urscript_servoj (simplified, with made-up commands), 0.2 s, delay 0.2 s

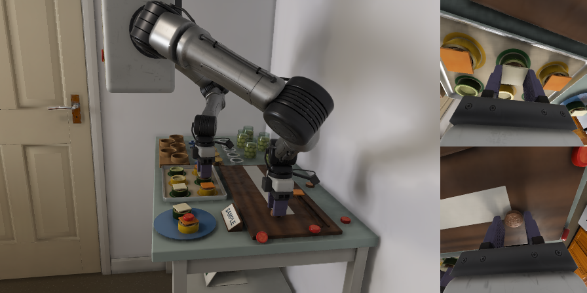R joints 61 49 -107 110 -125 63 -101, 376 -240 39, 0 -1 -100, -10 -99 1, 38. L joints 57 23 -118 123 -139 78 -66, 223 61 46, 0 0 -100, 2 -100 0, 41. Torso joints 600. Base. Camera -38 -1059 495, 26 92 -29, 96 -26 4
right: servoj([1.0615, 0.8574, -1.8718, 1.9174, -2.1793, 1.0932, -1.7701])
right: rq_move(151)
left: servoj([0.9884, 0.4083, -2.0520, 2.1487, -2.4277, 1.3568, -1.1480])
left: rq_move(143)
set_torso([0.600])
set_base([0.000, 0.000, 0.0000])

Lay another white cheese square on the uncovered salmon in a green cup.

right: servoj([1.0519, 0.8552, -1.8701, 1.9038, -2.1812, 1.0776, -1.7706])
left: servoj([0.9812, 0.4077, -2.0545, 2.1344, -2.4345, 1.3473, -1.1500])
left: rq_move(146)
